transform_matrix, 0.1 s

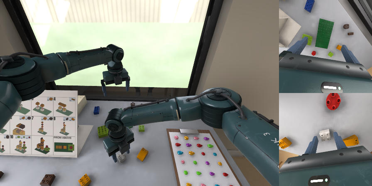R 399 95 771, 1 0 -100, 64 -77 1, 51. L 637 149 950, 19 10 -98, 50 -87 1, 110. Base. Camera 119 4 1256, 85 4 -52, 4 -100 0
right matrix: 0.772 0.635 0.012 0.399 0.635 -0.772 0.000 0.095 0.010 0.007 -1.000 0.771; gripper: 0.051
left matrix: 0.847 0.497 0.189 0.637 0.486 -0.868 0.102 0.149 0.215 0.005 -0.977 0.950; gripper: 0.110
base: 0.000 0.000 0.000

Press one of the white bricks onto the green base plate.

right matrix: 0.772 0.635 0.013 0.399 0.636 -0.772 0.001 0.095 0.011 0.007 -1.000 0.759
left matrix: 0.847 0.496 0.190 0.637 0.486 -0.868 0.101 0.148 0.215 0.007 -0.977 0.950
